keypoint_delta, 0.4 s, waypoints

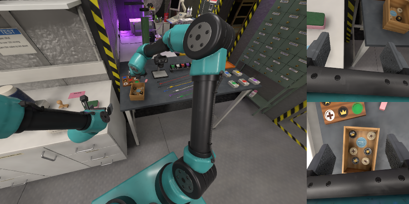R -121 436 654, -16 80 58, 97 2 24, 94. L -294 455 361, -8 39 92, 100 0 9, 94. Camera 604, 0 75 66, 100 0 0

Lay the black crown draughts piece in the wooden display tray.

R498505494503503500504502496
